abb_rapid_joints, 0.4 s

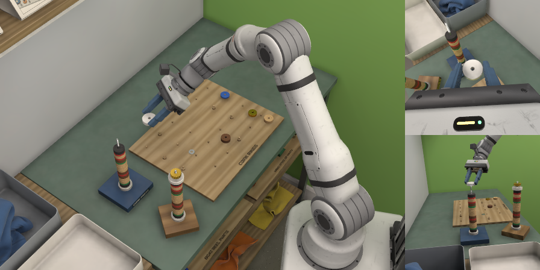R joints 43 35 103 67 54 54, 597 -268 1031, 63 43 -65, 57 -82 1, 41. Torso joints 546. Base. Camera 242 740 2175, 13 -64 -76, -98 -20 0
MoveAbsJ [42.6,34.9,102.6,67.5,53.7,54.2], vmax, fine, tool0;
g_MoveTo 40.6;
Set_torso [545.9];
Set_base [0.0,0.0,0.0];

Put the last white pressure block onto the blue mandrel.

MoveAbsJ [33.2,28.3,106.2,70.1,49.0,60.8], vmax, fine, tool0;
g_MoveTo 1.4;
